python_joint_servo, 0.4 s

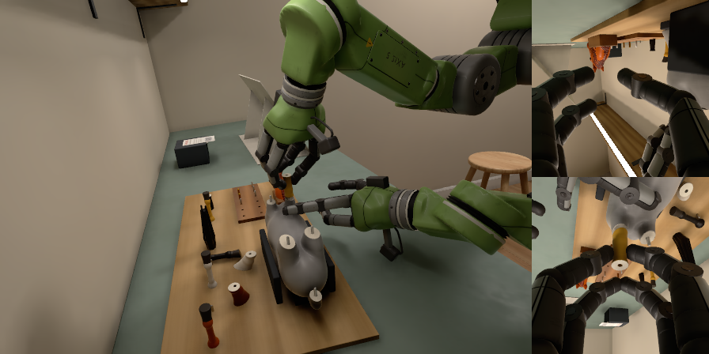R joints -10 5 65 49 90 150 103, 570 -218 153, 12 -42 -90, 97 23 2, 9, tips 18 -12 146, 18 12 147, -18 5 146, -18 -5 145. L joints -30 7 -3 96 73 -50 -143, 494 -216 79, 37 -90 -22, 93 37 7, 21, tips 18 4 145, 18 -33 147, -18 -33 146, -18 107 125. Torso joints 689. Base. Camera 733 260 359, -24 -89 -38, -94 31 -12
right.servo_j([-0.181, 0.085, 1.130, 0.862, 1.567, 2.622, 1.793])
right.gripper.move(0.009)
right.move_thumb(0.018, -0.012, 0.146)
right.move_index(0.018, 0.012, 0.147)
right.move_middle(-0.018, 0.005, 0.146)
right.move_ring(-0.018, -0.005, 0.145)
left.servo_j([-0.527, 0.115, -0.061, 1.675, 1.282, -0.874, -2.491])
left.gripper.move(0.021)
left.move_thumb(0.018, 0.004, 0.145)
left.move_index(0.018, -0.033, 0.147)
left.move_middle(-0.018, -0.033, 0.146)
left.move_ring(-0.018, 0.107, 0.125)
torso.move(0.689)
base.move(0.000, 0.000, 0.000)

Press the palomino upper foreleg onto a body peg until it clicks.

right.servo_j([-0.180, 0.090, 1.112, 0.869, 1.577, 2.612, 1.804])
right.gripper.move(0.000)
right.move_thumb(0.018, -0.005, 0.143)
right.move_index(0.018, -0.001, 0.141)
right.move_middle(-0.018, -0.006, 0.141)
right.move_ring(-0.018, 0.005, 0.140)
left.servo_j([-0.520, 0.119, -0.072, 1.650, 1.315, -0.880, -2.458])
left.gripper.move(0.022)
left.move_thumb(0.018, 0.005, 0.145)
left.move_middle(-0.018, -0.033, 0.147)
left.move_ring(-0.018, 0.106, 0.125)
